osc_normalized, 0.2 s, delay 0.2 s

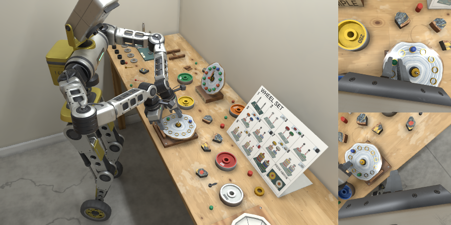R 435 -251 173, 30 0 -96, 1 -100 0, 0. L 502 -31 66, 45 10 -89, 21 -98 -1, 14. Base. Camera 541 -1175 1088, -6 74 -66, 99 10 2

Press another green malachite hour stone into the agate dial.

[0.000, 0.000, 0.000, 0.000, 0.000, 0.000, 1.00, -0.002, 0.000, -0.001, 0.000, -0.004, 0.000, 0.47, 0.000, 0.000, 0.000]
